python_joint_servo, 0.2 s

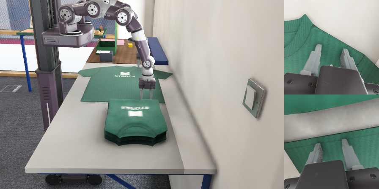R joints 15 77 10 69 1 23 74, 501 -309 20, 0 1 -100, -100 0 0, 45. L joints 15 72 26 56 0 26 75, 503 303 14, 0 0 -100, 100 0 0, 45. Torso joints 848. Base. Camera 390 -1601 632, 6 91 -41, 100 -5 5
right.servo_j([0.268, 1.347, 0.179, 1.205, 0.017, 0.407, 1.290])
right.gripper.move(0.045)
left.servo_j([0.254, 1.249, 0.457, 0.974, 0.003, 0.455, 1.316])
left.gripper.move(0.045)
torso.move(0.848)
base.move(0.000, 0.000, 0.000)

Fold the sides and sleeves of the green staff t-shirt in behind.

right.servo_j([0.269, 1.350, 0.179, 1.203, 0.017, 0.405, 1.290])
left.servo_j([0.255, 1.257, 0.455, 0.968, 0.003, 0.456, 1.316])
